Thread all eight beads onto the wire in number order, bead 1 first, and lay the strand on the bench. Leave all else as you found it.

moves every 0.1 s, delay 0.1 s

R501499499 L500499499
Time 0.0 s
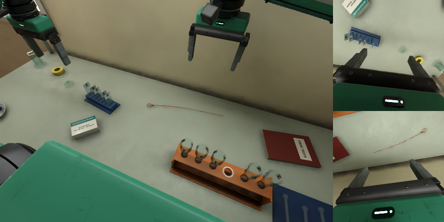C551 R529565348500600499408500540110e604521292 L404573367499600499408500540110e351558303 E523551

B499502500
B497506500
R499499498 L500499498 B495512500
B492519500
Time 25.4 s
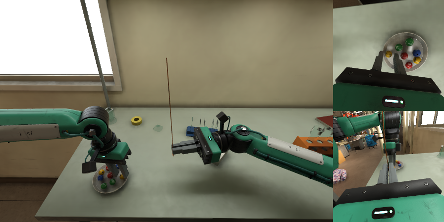C535 R502591332401504484484497599004e634590291 L462619329520598495405520525027e363549304 E501535

L501506499
L501501499
hold
L500499499
L500499499500500500488
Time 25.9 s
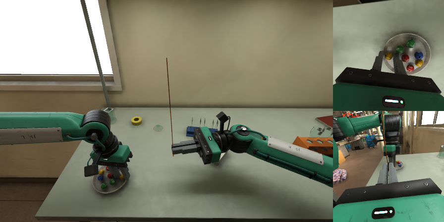C535 R502591332401504484484497599004e634590291 L462620329520598495405520525027e363550304 E501535

hold
hold
hold
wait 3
L499495500
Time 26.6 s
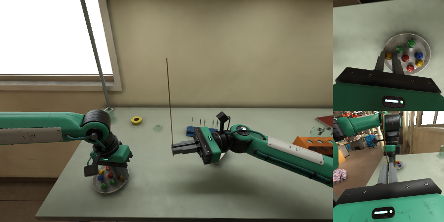C535 R502591332401504484484497599004e634590291 L462620329520598495405520525019e364550304 E501535

L498489500
L498481500499500499500
L499474500497499499500e501487498
L501471501494497499500
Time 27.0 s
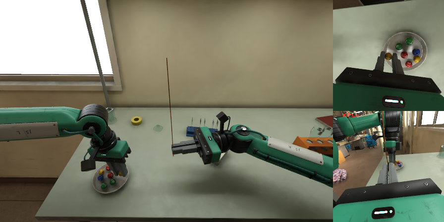C535 R502591332401504484484497599004e634591291 L461613330521598493405522524019e363547303 E501535

L503471501491496499500
L505471502487495498500
L507470503485494498500
L508470503484494498500
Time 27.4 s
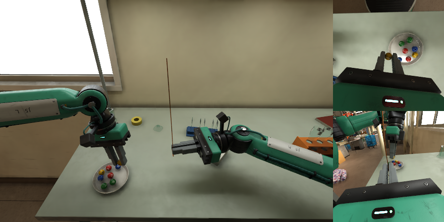C535 R502592332401504484484497599004e634591291 L463600331524594477404527512019e365544305 E501535

L509469503483493497500
L509468503483493497500e513493510
L509468504483493498500
L509467504483493498500
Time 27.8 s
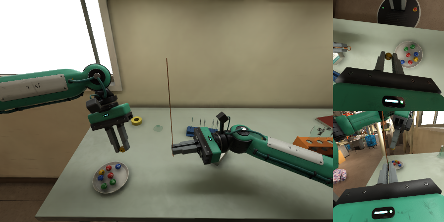C535 R502592332401504484484497599004e634591291 L467588332529586459405531497019e369542307 E501535

L509467504483493497500
L509467504484493497500
L509468504484493497500e511497508
L509468504483493497500e511498508
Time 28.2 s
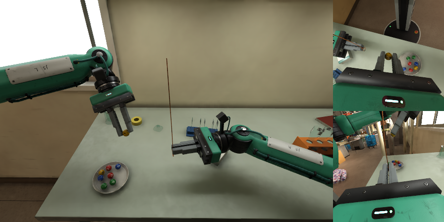C535 R502592332401504484484497599004e634591291 L471574335538572442407531479019e374540311 E501535

L509467505483493498500e511499508
L509466505483493498500e512498508
L509466505483493497500
L510466505483492497500
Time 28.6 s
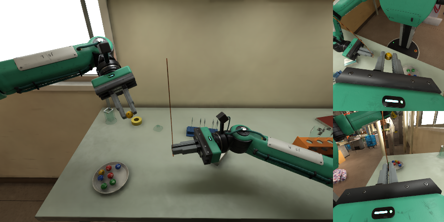C535 R502592332401504484484497599004e634590291 L475559337547554430412526461019e378539314 E501535

L509466505483492497500
L509467505483493497500e508499505
L509467506483493497500
L510466506483493497500
